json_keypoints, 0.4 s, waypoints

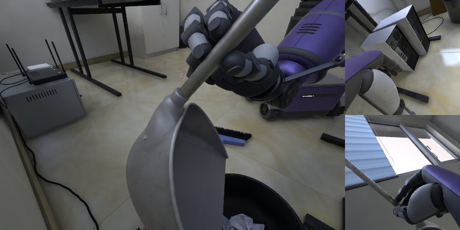R 976 -855 610, 85 -52 11, -46 -60 65, 11, tips 30 65 218, 41 103 219, 11 100 217, -18 75 98, -39 73 89. L 451 -39 386, 0 0 -100, -100 0 0, 168, tips 26 18 216, 37 -182 218, 7 -183 219, -22 -184 213, -49 -181 180. Camera 1179 -926 656, -83 3 -55, 5 100 -2
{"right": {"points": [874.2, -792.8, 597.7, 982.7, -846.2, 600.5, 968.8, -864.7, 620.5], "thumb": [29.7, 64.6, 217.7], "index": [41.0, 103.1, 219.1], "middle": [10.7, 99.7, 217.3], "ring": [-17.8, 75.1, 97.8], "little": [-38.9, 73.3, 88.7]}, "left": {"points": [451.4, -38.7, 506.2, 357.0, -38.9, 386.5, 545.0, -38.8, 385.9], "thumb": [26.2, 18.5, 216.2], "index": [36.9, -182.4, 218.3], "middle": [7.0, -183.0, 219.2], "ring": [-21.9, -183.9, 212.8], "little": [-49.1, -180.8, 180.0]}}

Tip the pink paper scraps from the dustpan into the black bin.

{"right": {"points": [830.6, -876.5, 597.5, 936.2, -933.8, 604.6, 926.6, -946.5, 616.7], "thumb": [29.7, 99.6, 203.7], "index": [38.2, 88.5, 213.5], "middle": [9.9, 86.9, 211.7], "ring": [-17.4, 75.0, 98.1], "little": [-38.2, 73.2, 88.8]}, "left": {"points": [451.3, -38.8, 506.3, 356.9, -38.9, 386.6, 544.9, -38.9, 386.0]}}
